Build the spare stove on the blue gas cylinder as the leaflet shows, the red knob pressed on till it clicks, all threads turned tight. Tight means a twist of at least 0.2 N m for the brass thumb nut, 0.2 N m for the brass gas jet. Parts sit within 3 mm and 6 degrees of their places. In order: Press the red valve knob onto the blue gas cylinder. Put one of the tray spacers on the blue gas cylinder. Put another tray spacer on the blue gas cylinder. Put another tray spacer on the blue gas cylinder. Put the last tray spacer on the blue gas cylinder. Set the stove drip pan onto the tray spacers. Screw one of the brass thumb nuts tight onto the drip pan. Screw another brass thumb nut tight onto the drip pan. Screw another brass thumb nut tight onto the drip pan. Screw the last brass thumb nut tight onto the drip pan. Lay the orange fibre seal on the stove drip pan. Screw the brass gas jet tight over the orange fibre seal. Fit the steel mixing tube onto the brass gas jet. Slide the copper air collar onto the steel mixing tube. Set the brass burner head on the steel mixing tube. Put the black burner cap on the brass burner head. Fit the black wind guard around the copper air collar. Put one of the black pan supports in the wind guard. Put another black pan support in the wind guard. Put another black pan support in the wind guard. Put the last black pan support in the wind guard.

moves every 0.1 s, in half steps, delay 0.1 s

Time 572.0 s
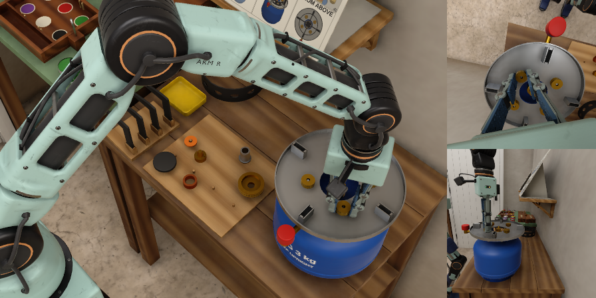C555 R549743386499600501409499541024e475626376

R499500498498566501500
hold
R498500501500502500500
R499500503500492500500
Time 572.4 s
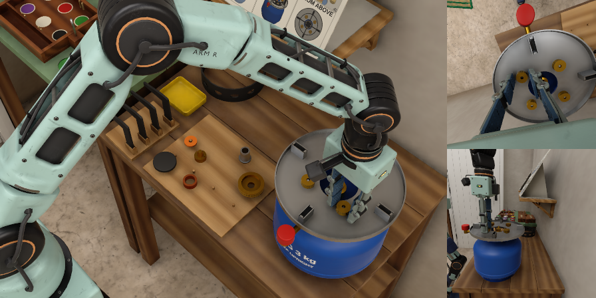C555 R549743385499600500433500574034e473627381

R500500500500450500500
R500502500500406500500
R502500499500386500500
R500500500500384500500
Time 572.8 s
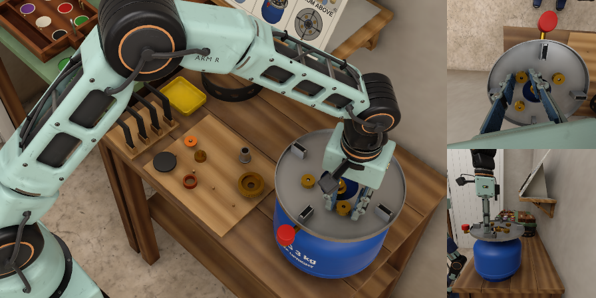C555 R549743385499600500406499535034e474627378

R500500500500382500500e508494460
R500500500500382500500
R500498500500382500500
R500500500500380500500
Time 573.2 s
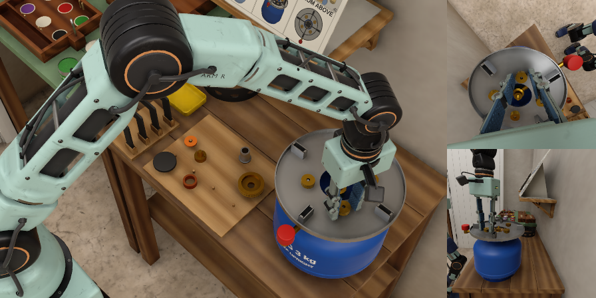C555 R549743386500600500414499449034e476626371

R500500500500384500500
R500500500501384502500
R500500500501380502500
R500500500500382500500
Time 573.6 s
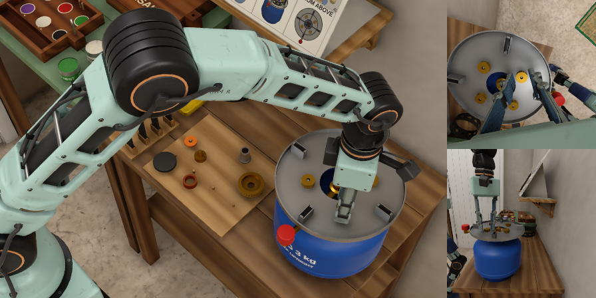C555 R549743386499600500485500401034e478625364

R500500500500382500500e511504462
R500500500500382500500
R501500497500384500500
R500502500501382502500
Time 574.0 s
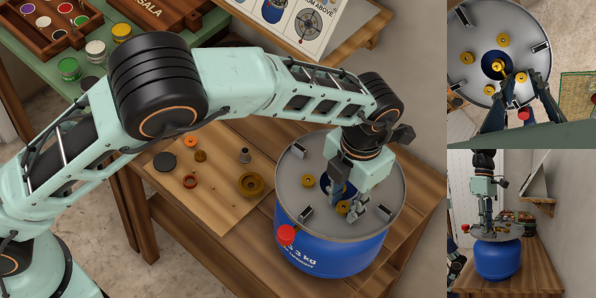C555 R549743386500600500576500435034e480626355

R498502501501382502500
R500500500500384500500
R500500500500382500500
R500500500500384500500
